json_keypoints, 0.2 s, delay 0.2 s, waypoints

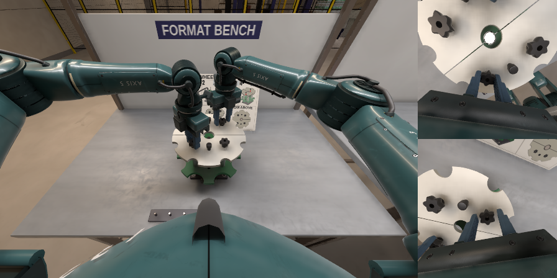R 546 -53 211, 0 0 -100, 49 -87 0, 42. L 430 51 211, 0 0 -100, -76 -65 0, 28. Base. Head 0 45. Camera 111 0 543, 71 0 -71, 0 -100 0
{"right": {"points": [546.0, -52.8, 331.4, 530.9, -25.3, 211.5, 561.3, -79.9, 211.4]}, "left": {"points": [429.9, 51.2, 330.6, 411.5, 35.6, 210.5, 448.2, 67.3, 210.6]}, "base": [0.0, 0.0, 0.000], "head": [0.000, 0.785]}

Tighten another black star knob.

{"right": {"points": [545.7, -52.2, 331.6, 514.7, -47.9, 211.6, 576.6, -56.2, 211.5]}, "left": {"points": [427.7, 51.2, 330.6, 417.9, 53.7, 210.6, 437.8, 49.2, 210.6]}, "base": [0.1, 0.1, 0.000], "head": [-0.001, 0.782]}
